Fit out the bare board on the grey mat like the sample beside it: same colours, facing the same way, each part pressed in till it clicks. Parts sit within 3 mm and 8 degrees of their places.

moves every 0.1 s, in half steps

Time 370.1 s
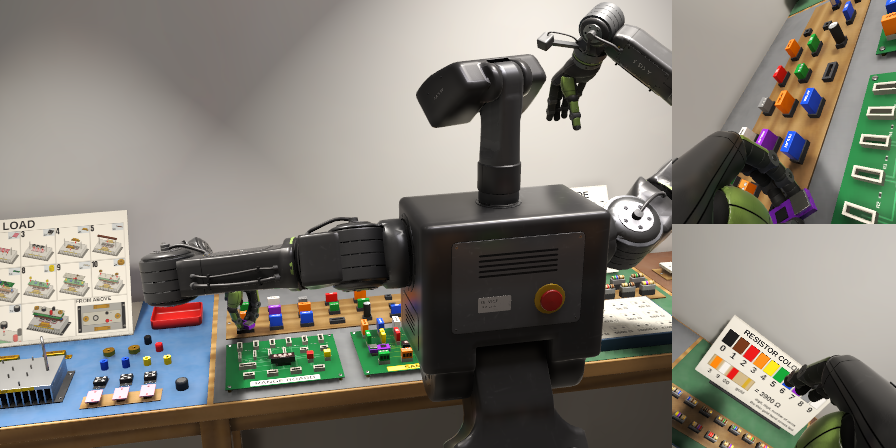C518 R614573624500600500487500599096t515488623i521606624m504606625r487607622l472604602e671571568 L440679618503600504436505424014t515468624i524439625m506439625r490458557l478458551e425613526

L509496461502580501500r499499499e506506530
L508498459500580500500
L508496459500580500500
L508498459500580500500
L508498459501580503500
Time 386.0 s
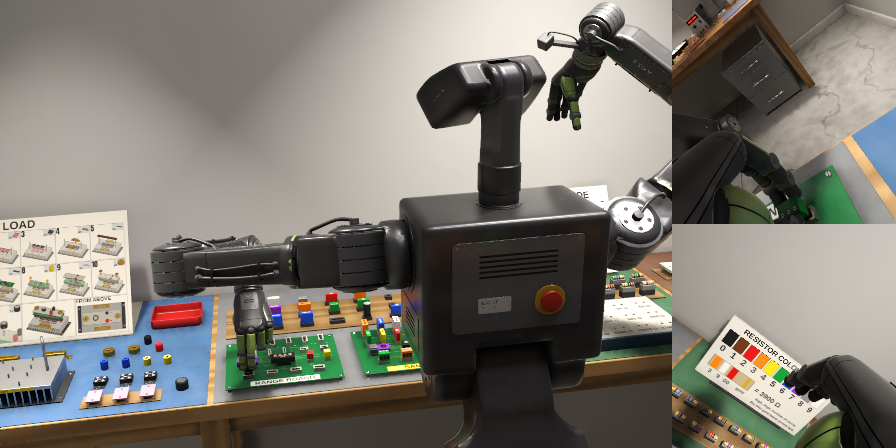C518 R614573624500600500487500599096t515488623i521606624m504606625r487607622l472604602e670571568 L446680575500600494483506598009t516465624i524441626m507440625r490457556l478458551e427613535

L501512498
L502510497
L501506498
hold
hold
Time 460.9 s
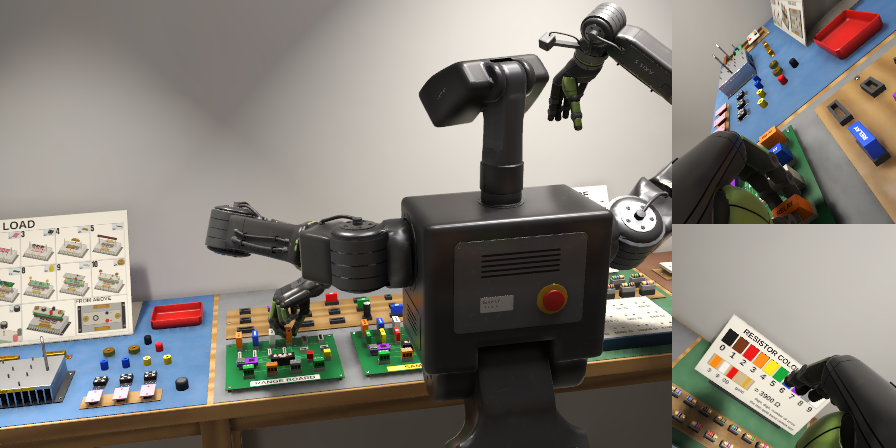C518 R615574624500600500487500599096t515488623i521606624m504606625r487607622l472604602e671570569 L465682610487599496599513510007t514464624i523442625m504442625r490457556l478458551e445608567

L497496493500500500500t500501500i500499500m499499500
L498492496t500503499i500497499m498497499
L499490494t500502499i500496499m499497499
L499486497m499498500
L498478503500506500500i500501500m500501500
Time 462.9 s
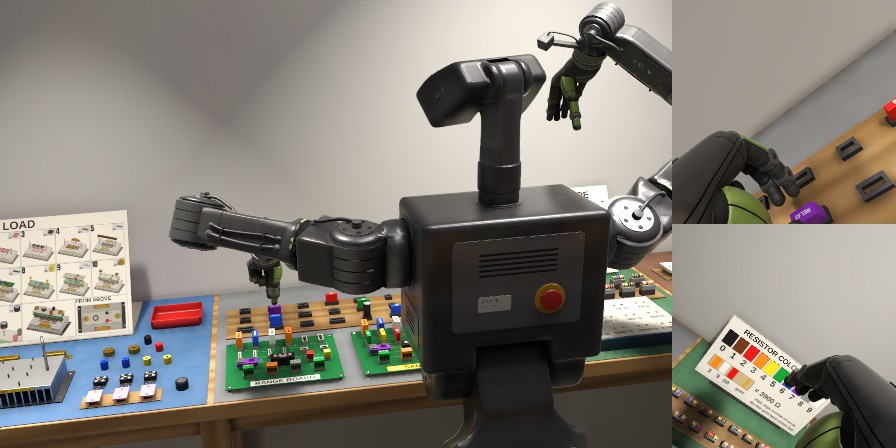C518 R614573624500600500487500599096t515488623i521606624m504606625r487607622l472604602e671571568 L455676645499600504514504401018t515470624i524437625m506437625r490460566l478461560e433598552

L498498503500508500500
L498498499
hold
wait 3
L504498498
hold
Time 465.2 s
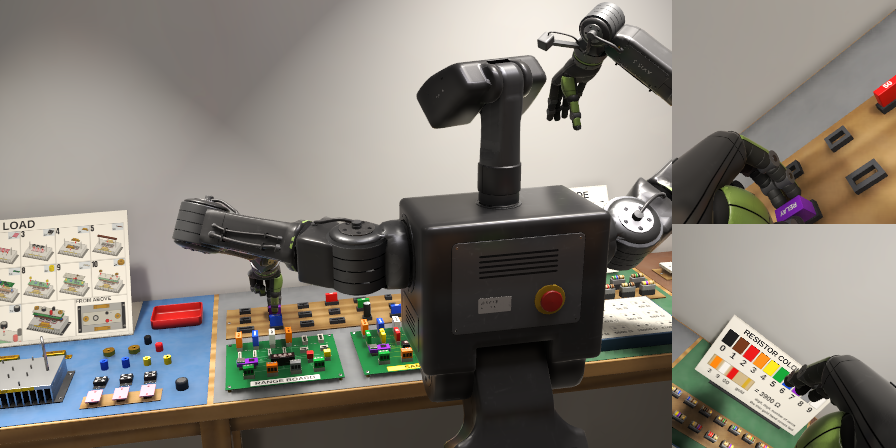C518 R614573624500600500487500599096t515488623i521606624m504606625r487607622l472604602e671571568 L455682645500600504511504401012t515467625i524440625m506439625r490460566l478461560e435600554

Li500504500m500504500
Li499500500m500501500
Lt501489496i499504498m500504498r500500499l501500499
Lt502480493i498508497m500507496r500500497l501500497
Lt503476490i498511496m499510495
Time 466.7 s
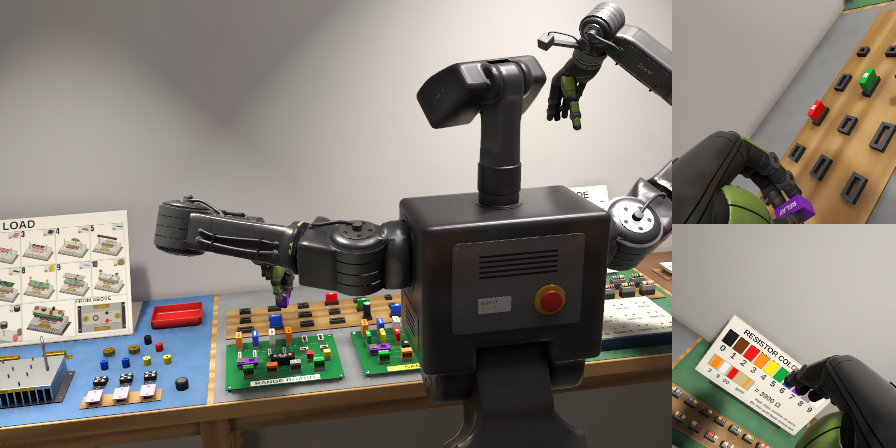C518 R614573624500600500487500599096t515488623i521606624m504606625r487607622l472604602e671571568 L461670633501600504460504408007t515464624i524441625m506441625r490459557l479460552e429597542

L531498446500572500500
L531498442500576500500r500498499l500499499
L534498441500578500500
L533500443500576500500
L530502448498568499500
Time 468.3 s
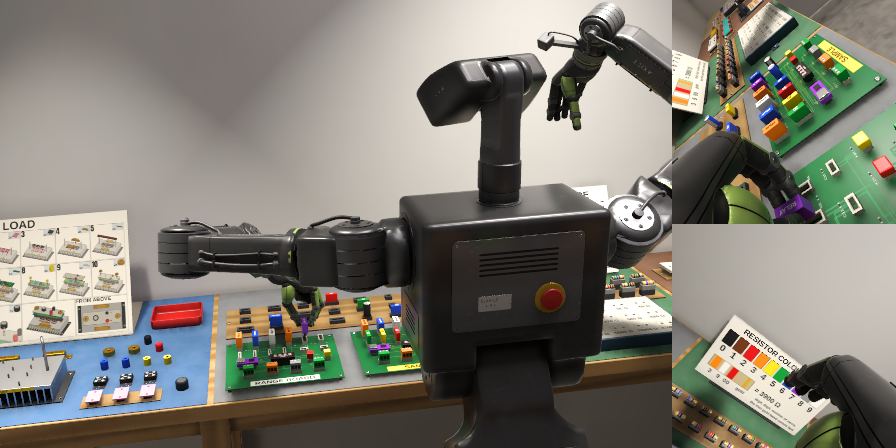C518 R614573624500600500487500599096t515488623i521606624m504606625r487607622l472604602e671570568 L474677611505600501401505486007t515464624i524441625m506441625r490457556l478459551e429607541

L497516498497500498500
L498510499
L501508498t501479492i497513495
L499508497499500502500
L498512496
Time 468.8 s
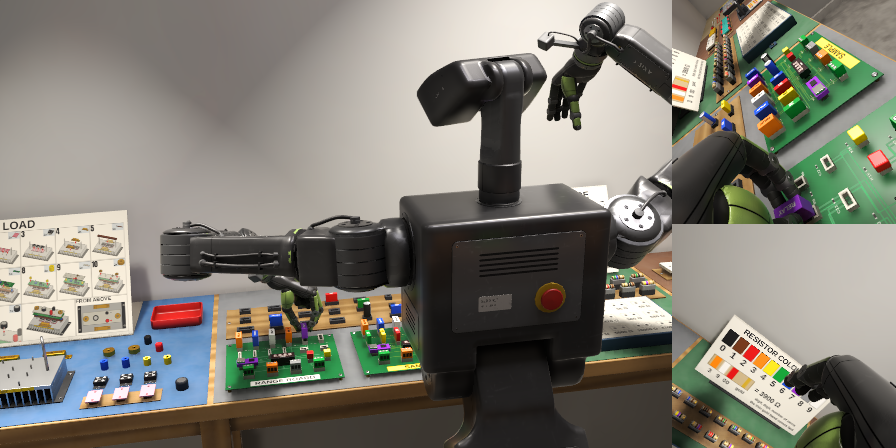C518 R614573624500600500487500599096t515488623i521606624m504606625r487607622l472604602e671570568 L473679611506600500401506486007t514464624i523442625m506441625r490457556l478459551e429608543

L498516496
L498516496
hold
hold
L498516496499498502500t504469486i498517493m500515493
L498518496t504467484i497518492m499516492
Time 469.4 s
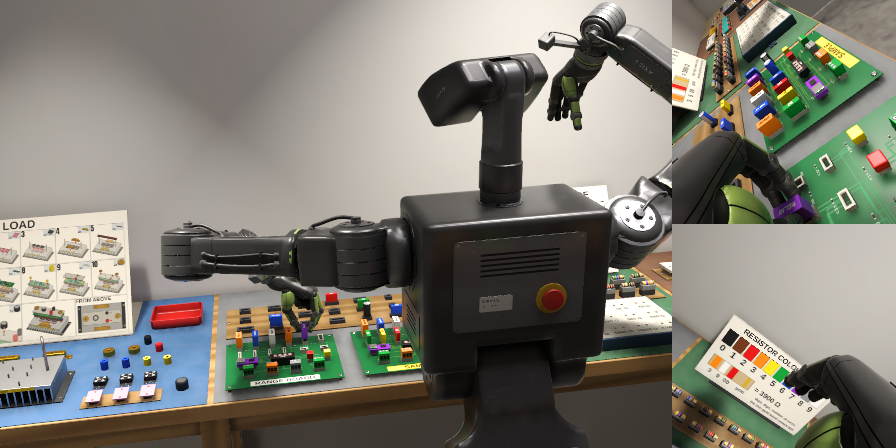C518 R614573624500600500487500599096t515488623i521606624m504606625r487607622l472604602e671570568 L473680611506600500401506486007t514464624i523442625m506441624r490457556l478459551e429609542

L496522495t504466483
L496524495497500501500t505465482
L495528497
L496532499
L496532499
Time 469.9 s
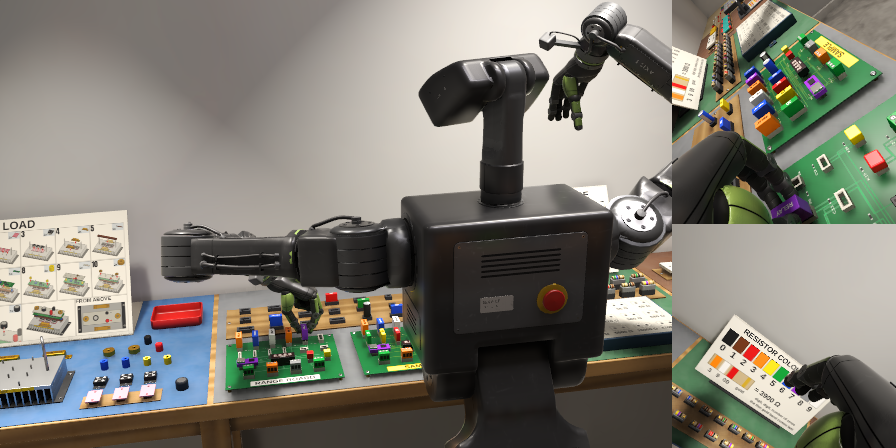C518 R615573623500600500487500599096t515488623i521606624m504606625r487607622l472604602e671570568 L473681610506600500401506485006t513463624i521442625m502442624r490457556l478459551e429609543

L495530497
hold
hold
L497514501t503481493i500509497m502509496
L499502502t500499500i500501500m500501500
L499498502500500500500t500502500i500498500m499498500
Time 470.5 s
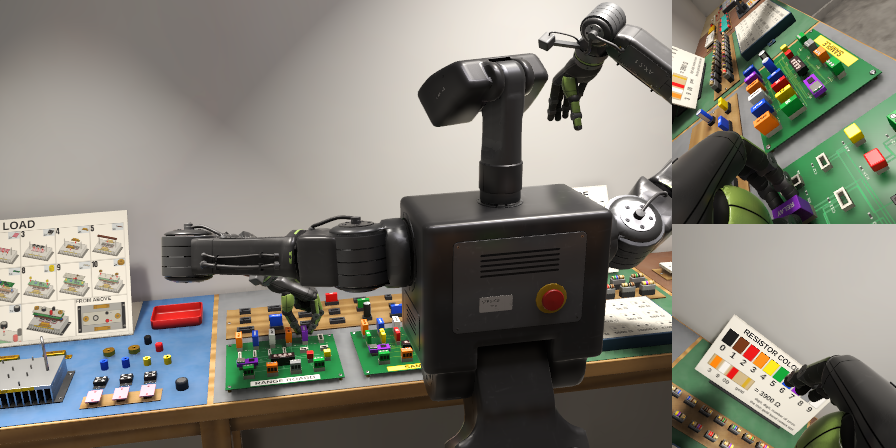C518 R614574624500600500487500599096t515488623i521606624m504606625r487607622l472604602e671570568 L473681610505600499401505486009t513465624i521441625m503441625r490457556l478459551e429609543

L500494500t500503500i499497500m499497500
L500490500502498501500
L501486498
L500478500500494500500t500503500i501500500m501500500r500501502l500501501
L495472504500484500500t501502500i502500500m502500500r500504504l501502505
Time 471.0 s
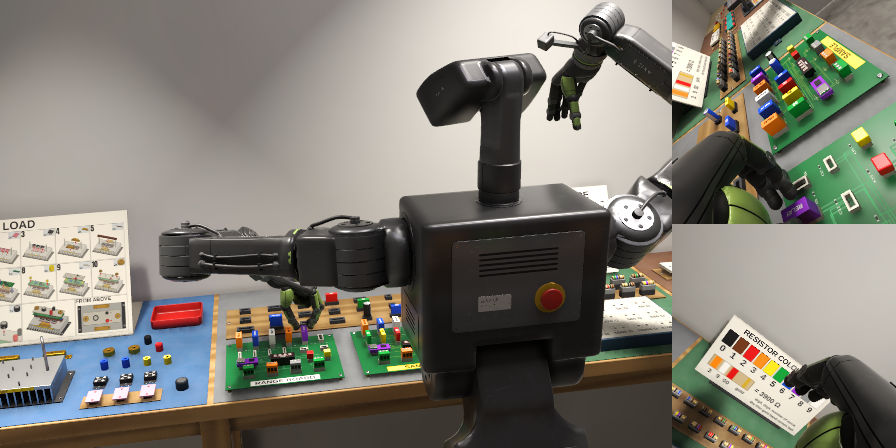C518 R614573624500600500487500599096t515488623i521606624m504606625r487607622l472604602e671570568 L473678611505600499402505483014t513468624i520438625m502438625r490457556l478459551e429608542

L488478514502466501500t501502500i503499500m502499500r500501505l500501504e492486483
L481488521502450501500t501501500m502499500r500501503l500501503e489484476
L475492527500438500500m502499500r500499504l501501504
L473496530500428500500l501501504
L474496533502426501500r500499503
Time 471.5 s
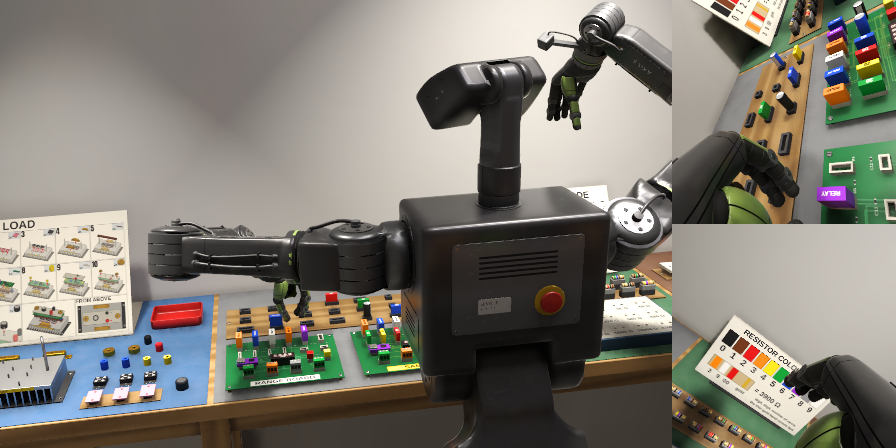C518 R614573624500600500487500599096t515488623i521606624m504606625r487607622l472604602e670571568 L468675618504600502421505439017t514470624i523437625m506437625r490459563l479461558e426605535

L474498533502428501500r500500502
L477498531500434500500m501500500l500500501e497480501
L480498527500438500500r500501501
L481498526500440500500r500501501
Re501500498 L479498525502442501500e504508512
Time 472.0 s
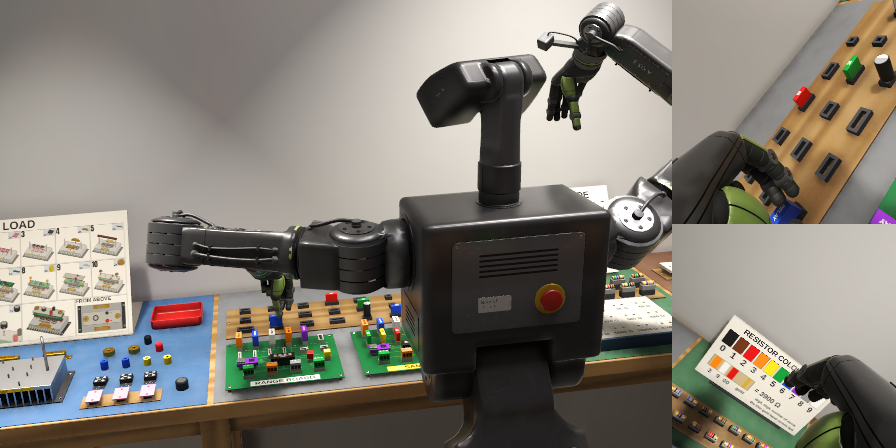C518 R614574624500600500487500599096t515488623i521606624m504606625r487607622l472604602e671571568 L461675626502600504471504405017t514470624i523437625m507437625r490459565l478461559e426601535

L479496525502444501500
L481500521500452500500
L486500517500464500500
L491500511499476502500
L495498504501486503500
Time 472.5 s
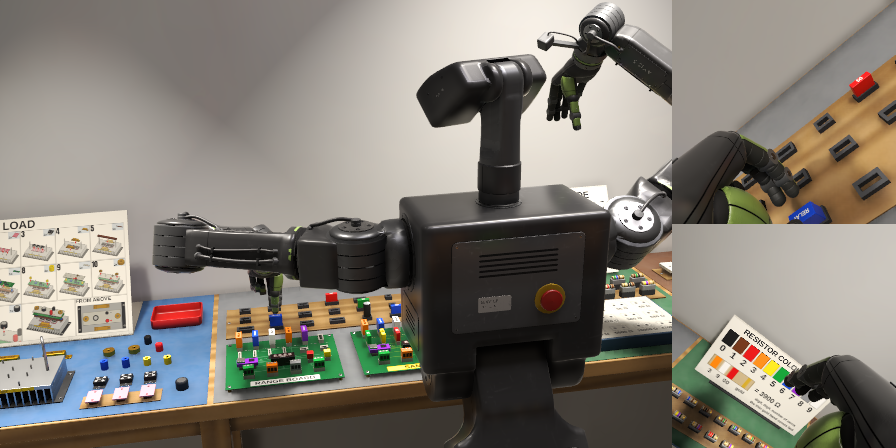C518 R614574624500600500487500599096t515488623i521606624m504606625r487607622l472604602e671570568 L457676632500600504510504401017t514469624i523437625m507437625r490460566l478461559e428603539

L499498502502494501500
L501498498
hold
hold
L499508497
L501518496
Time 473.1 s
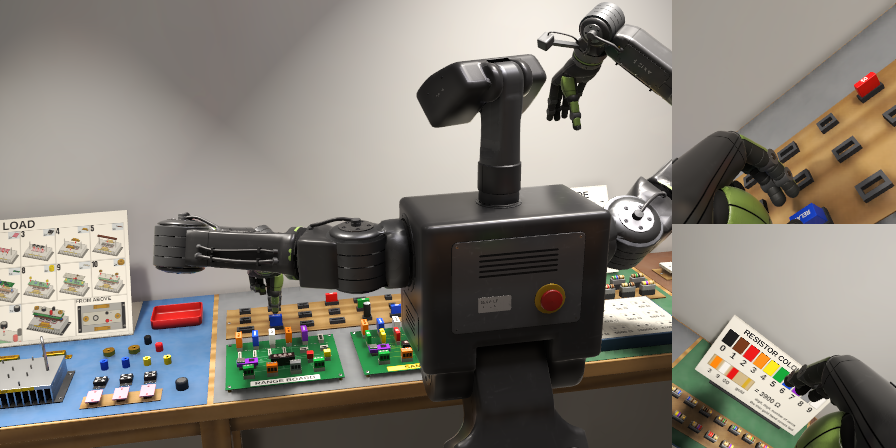C518 R614573624500600500487500599096t515488623i521606624m504606625r487607622l472604602e671570568 L457676632500600504511504401017t514469624i523437625m507437625r490460566l478461559e428604540

L501522496
L499522497
L501516498
L501510498
L501504498500500500500
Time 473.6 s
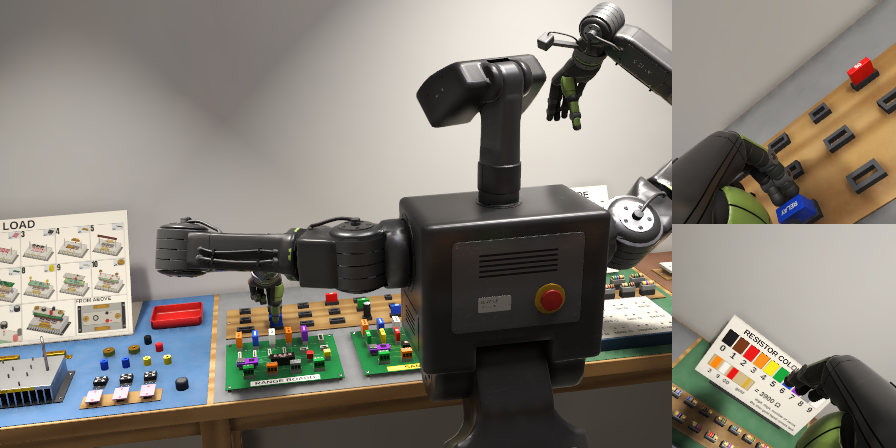C518 R614573624500600500487500599096t515488623i521606624m504606625r487607622l472604602e671570568 L457682632500600504511504401017t514469624i523437625m507437625r490460566l478461559e428606540

hold
hold
Lt501496500i500504500m500504500
hold
Li500504500
Lt500496500i500505500m500504500
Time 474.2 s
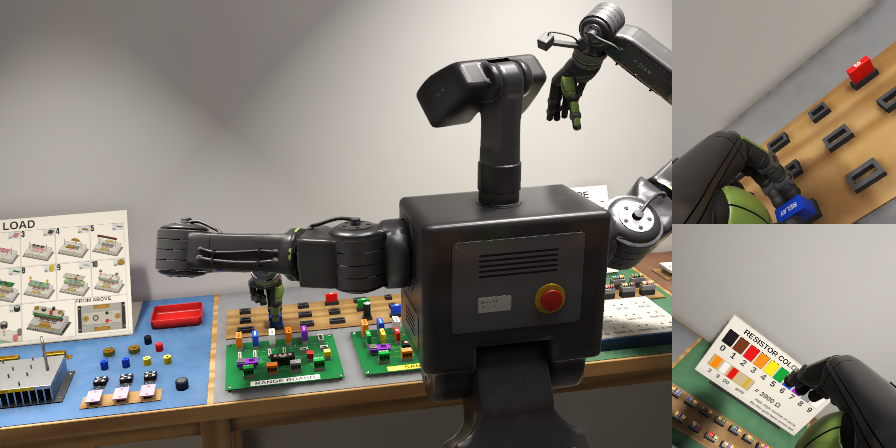C518 R614573624500600500487500599096t515488623i521606624m504606625r487607622l472604602e671570568 L457682632500600504511504401011t515467624i523440625m507440625r490460566l478461559e428606541

Lt500497499i500502499m499501500
Lt501488496i499505498m499504498r500500498l501499498
Lt502479492i498509496m499508496r500500497
Lt503478491i498511496m500510495r500500497l501500497
L501496498m500511495r500500497l500500497
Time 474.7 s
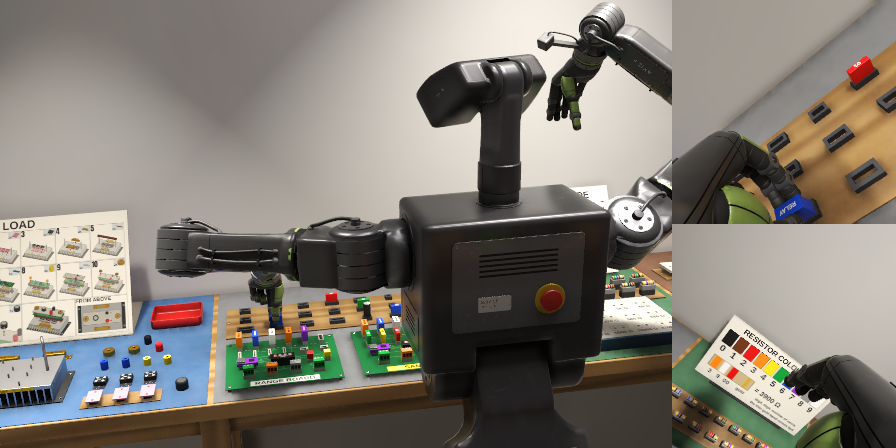C518 R614573624500600500487500599096t515488623i521606624m504606625r487607622l472604602e671570568 L457682632500600504511504401008t515464624i523441625m506441625r490460563l479460558e428606541

L501488498i498512496r500500497
L501476498r500500497l500500498
L503460495500504500500r500500497l501499498
L508450491500512500500
L520456484500532500500t502479492r500499498l500499498
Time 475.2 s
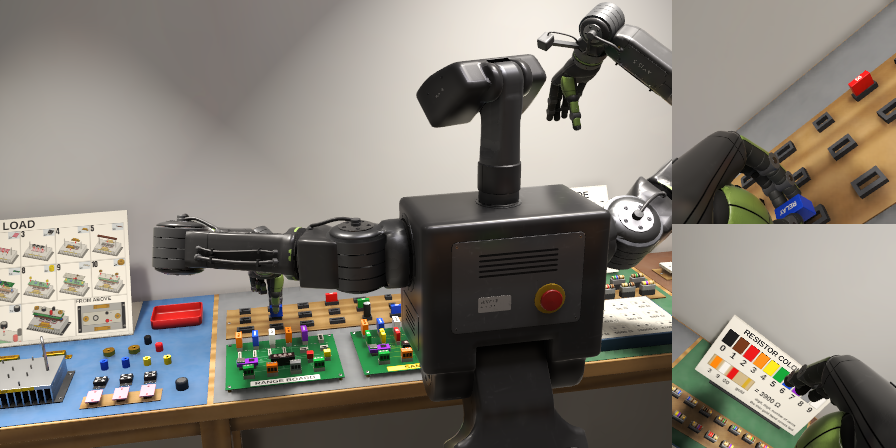C518 R614573624500600500487500599096t515488623i521606624m504606625r487607622l472604602e671570568 L457675631500600504507504400007t515464623i523442625m507442625r490460559l479460553e427604538

L531470475500552500500
Re500500500 L537482469500564500500e495486482
L540490469500570500500r499499498l500499499
L543496468500572500500
L543498468500572500500
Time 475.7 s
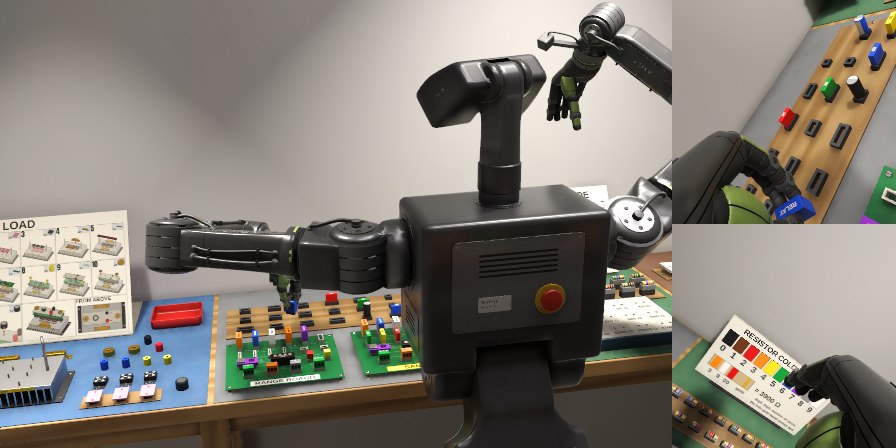C518 R614573624500600500487500599096t515488623i521606624m504606625r487607622l472604602e671570568 L467670624502600504451504413007t515464624i523442625m507442624r490458556l478459552e426602534

L544498466500576500500
L545498465500578500500r500499500l500500499
L544500466500572500500
L539502470501564498500
L531508475501554498500e513506535
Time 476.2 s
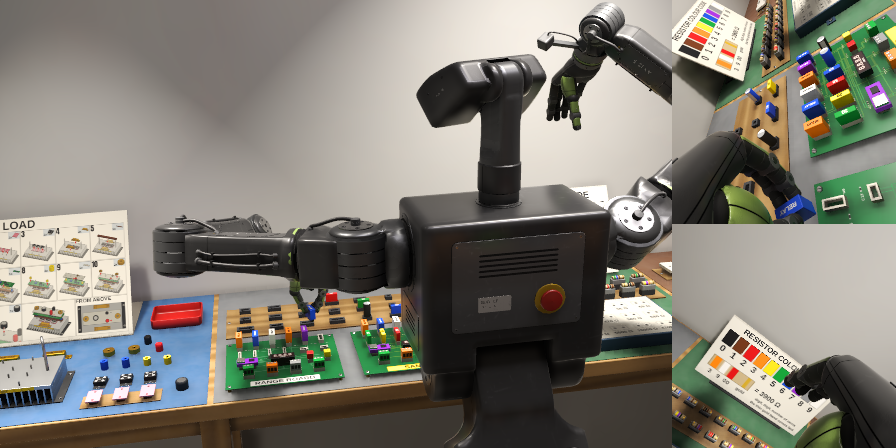C518 R614573624500600500487500599096t515488623i521606624m504606625r487607622l472604602e671570568 L478671615504600502408505462007t515464624i523442625m507442624r490457556l478458551e428605539

L525514480500544500500
L516516487502530501500
L509518489500518500500
L506512494
L502504497500502500500
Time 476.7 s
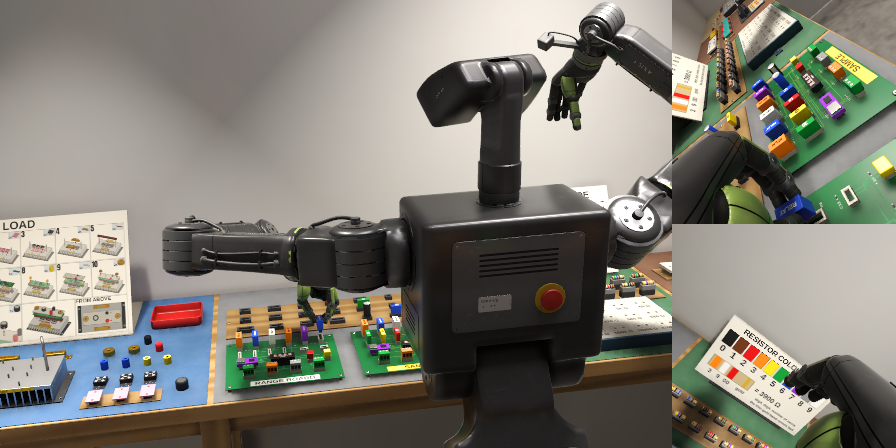C518 R614574624500600500487500599096t515488623i521606624m504606625r487607622l472604602e671570568 L482676612505600501401505487007t515464624i523442625m507442624r490457556l478458551e430607544

hold
hold
L500500500
L500506500498498499500
L501512498498498496500
L501514498
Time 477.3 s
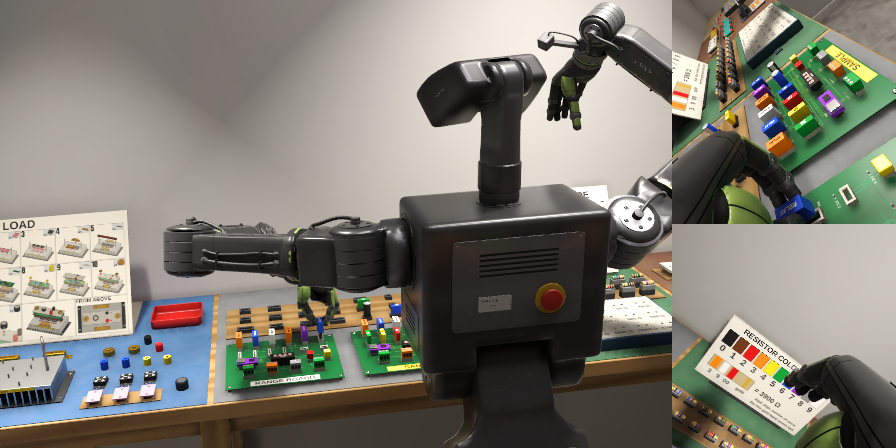C518 R614573624500600500487500599096t515488623i521606624m504606625r487607622l472604602e671570568 L482677612506600500401506486007t515464624i523442625m507442624r490457556l478458551e430608545

L501510498
L499508497
L499510497
L499512497499500502500
L498516496
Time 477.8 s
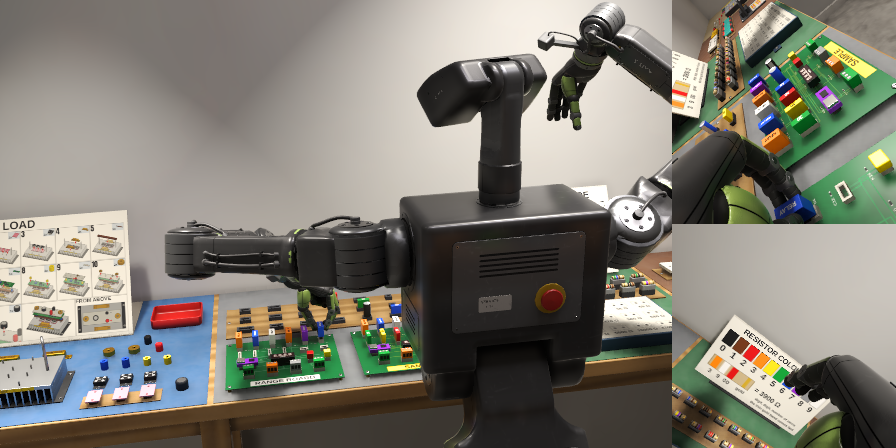C518 R614573624500600500487500599096t515488623i521606624m504606625r487607622l472604602e671570568 L482680612506600500401506486007t515464624i523442625m507442624r490457556l478458551e431609545

L498516496
hold
hold
L497516493t504470486i497516493m498515493
L497518493t505468484i497517492m498516492
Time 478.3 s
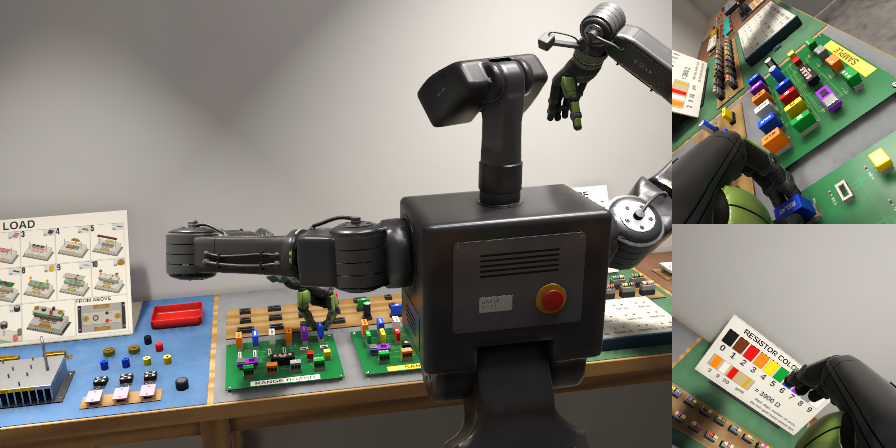C518 R614574624500600500487500599096t515488623i521606624m504606625r487607622l472604602e671570568 L482680612506600500401506486007t515464623i523442625m507442624r490457556l478458551e431610546

L497520493t505467484
L497524493497500501500i498518492
L496528492t505467483i498517493
L496528492
L497530491
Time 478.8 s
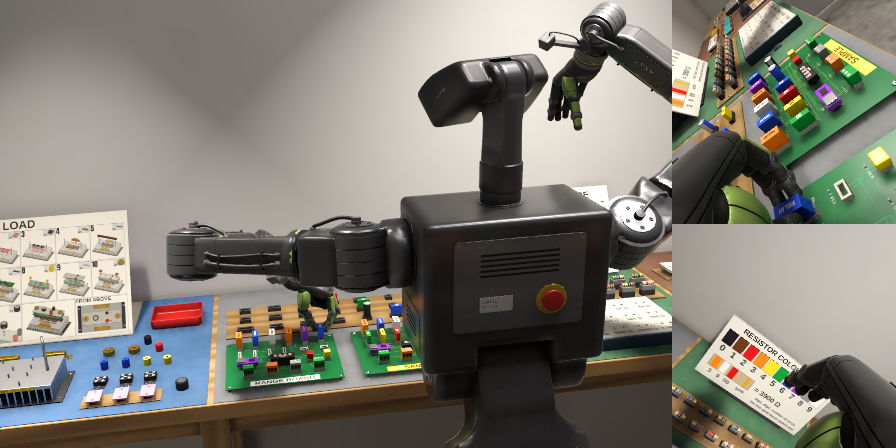C518 R615573624500600500487500599096t515488623i521606624m504606625r487607622l472604602e671570568 L482681612506600500401506485006t515463623i525442625m507442624r490457556l478458551e431610546

L497530491496502502500
hold
hold
L497512493499500502500t503474489i497513495m499512494
L499502494t501491497i499504498m499504498
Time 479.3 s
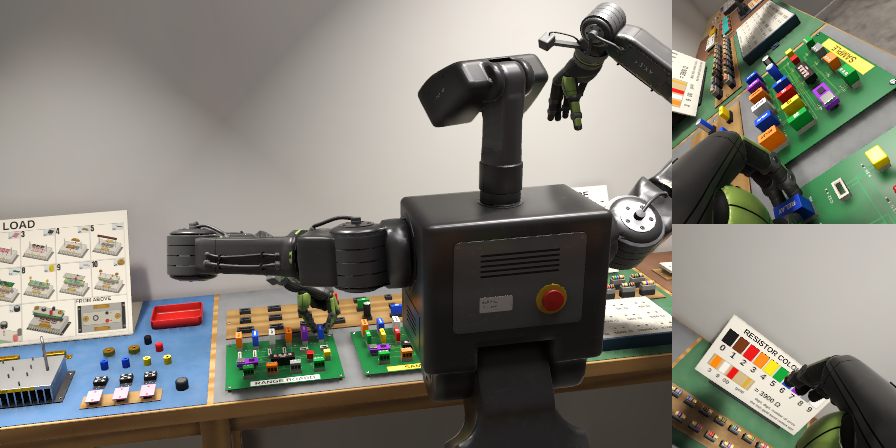C518 R614574624500600500487500599096t515488623i521606624m504606625r487607622l472604602e671570568 L482681612506600500401506486007t515464623i525442625m507441624r490457556l478458551e431610546

L501498496500500500500t500501500i500499500m500499500
L501492496t500503500i500497500m500497500
L501490496t500503500i500497500
L501486498
L508476503500494500500r500500501l500500501
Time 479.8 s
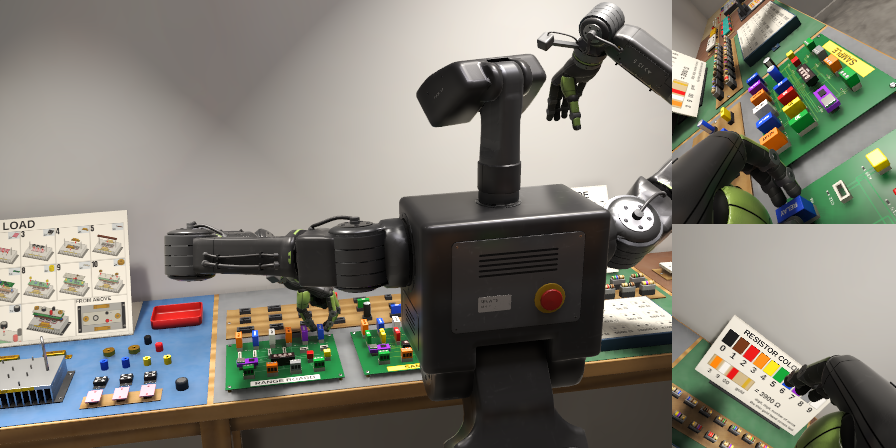C518 R614573624500600500487500599096t515488623i521606624m504606625r487607622l472604602e671570568 L482680612506600500401506486013t515467623i525439625m507438624r490457556l478458551e430610545

L516468508500486500500t500501500i499499500r500501502l500501503e499480502
L533474519500468500500t500502501m499499501r500502506l501503504
L550484530502452501500r500501504l501501504
L556494532502448501500e507476519
L552496530502450501500i500499500r500500502l500500502e512468529
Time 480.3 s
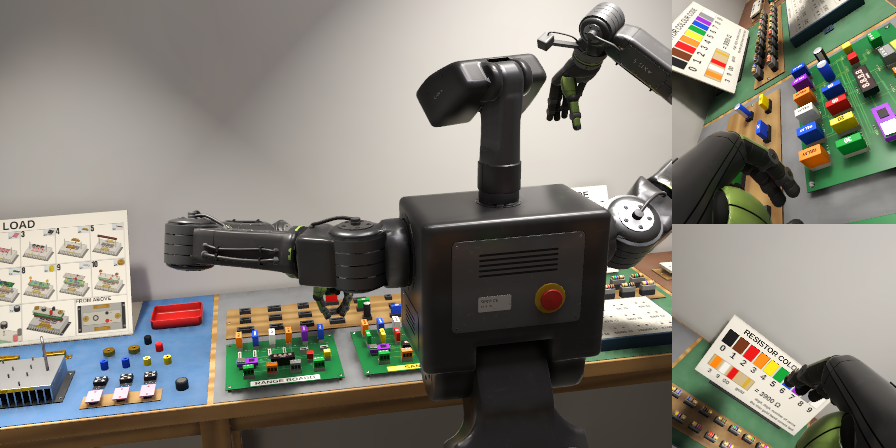C518 R614573624500600500487500599096t515488623i521606624m504606625r487607622l472604602e671570568 L491675617505600502409505459017t515469624i524438625m506437625r490459561l478460555e431604547

L548496529500450500500e517466533
L546496528500454500500r500500502l500500502e522470539
L543500526500458500500r500500502e526484541
L541500525500458500500r500500502l501500502e520508532
L541496525502458501500r500500502e518530531
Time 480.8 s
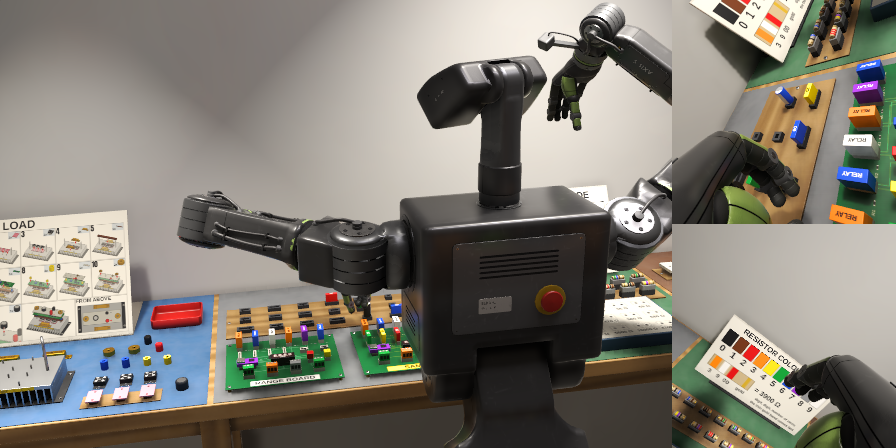C518 R614574624500600500487500599096t515488623i521606624m504606625r487607622l472604602e671571568 L505675626503600503436505423018t515470624i524437625m506437625r490459564l478460558e436599556

Re500496500 L553498532502446501500e530560541
L562496543502432501500r500501501l500500501e553566561
L567496544503432499500
L563496539503438499500
L553500532501448498500
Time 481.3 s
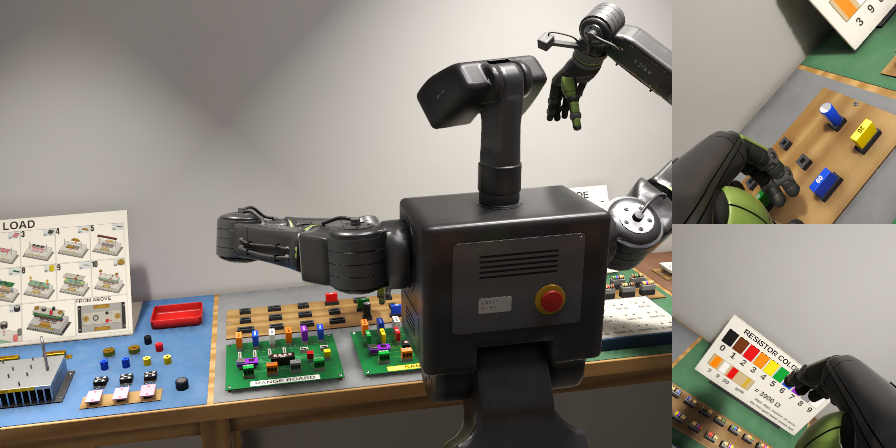C518 R614574624500600500487500599096t515488623i521606624m504606625r487607622l472604602e671570568 L521675636501600504487505401018t515470624i524437625m506437625r490460566l478461559e451612572

L541504525500458500500
L526506515500470500500
L514506507500482500500
L506506502500492500500
hold
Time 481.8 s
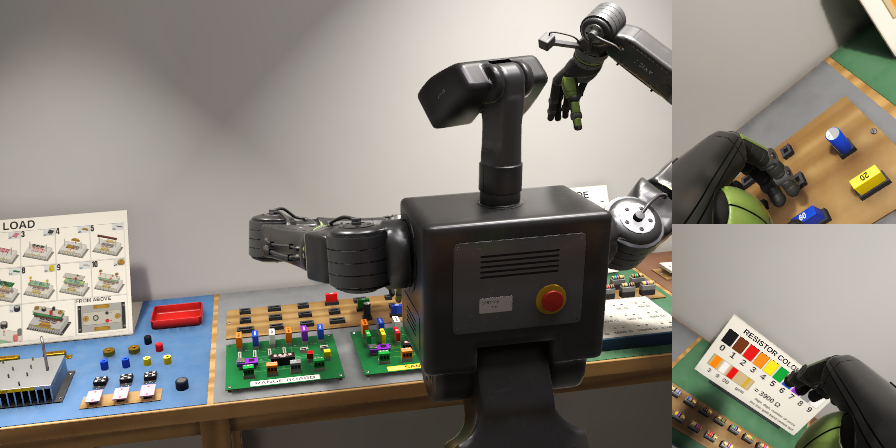C518 R615574624500600500487500599096t515488623i521606624m504606625r487607622l472604602e671570568 L529676641500600504511504401018t515470624i524437625m506437625r490460566l478461559e463616580

hold
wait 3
L496498499
L494498498
hold
hold
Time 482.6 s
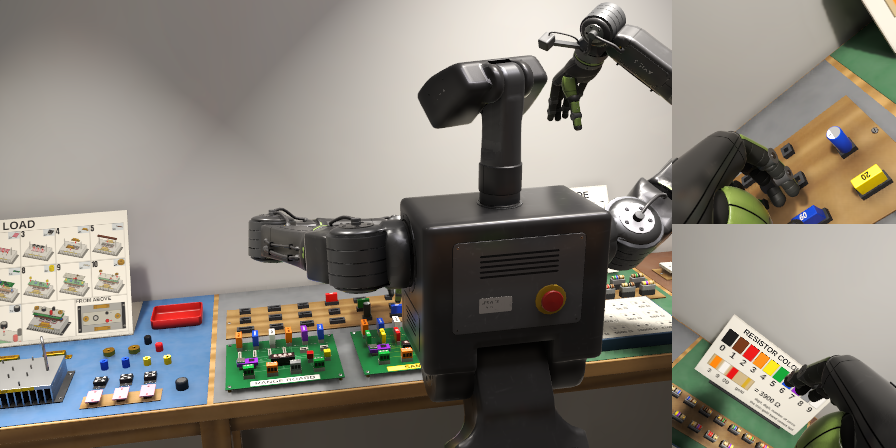C518 R614574624500600500487500599096t515488623i521606624m504606625r487607622l472604602e671570568 L528677641500600504511504401018t515470624i524437625m506437625r490460566l478461559e462616579

hold
L499508497t500498500m500501500
L498518496t501492498i499502499m500504498r500500499l501500499
L498524496t500497499i500501500m500502499r500499500l501500500
L497522498t501492498i499503500m500504499r500499498l500500499
